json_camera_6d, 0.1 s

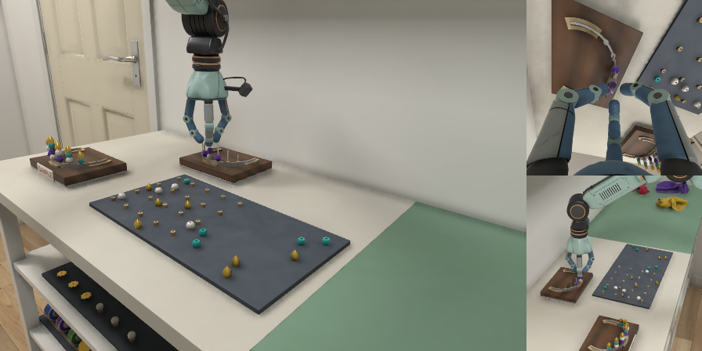R -125 -85 838, -3 93 36, -75 22 -63, 22, tips 0 -19 146, 16 9 146, -17 10 146. Base. Camera 303, 4 -94 -35
{"arm": {"position": [-0.125, -0.085, 0.838], "rotation": [0.662, 0.289, -0.691, -0.749, 0.216, -0.627], "gripper": 0.022, "thumb": [0.000, -0.019, 0.146], "index": [0.016, 0.009, 0.146], "middle": [-0.017, 0.010, 0.146]}, "base": [0.000, 0.000, 0.000]}

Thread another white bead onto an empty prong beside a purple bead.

{"arm": {"position": [-0.134, -0.095, 0.814], "rotation": [0.529, 0.320, -0.786, -0.848, 0.167, -0.503], "gripper": 0.023, "thumb": [0.000, -0.020, 0.146], "index": [0.017, 0.010, 0.146], "middle": [-0.017, 0.010, 0.146]}, "base": [0.000, 0.000, 0.000]}
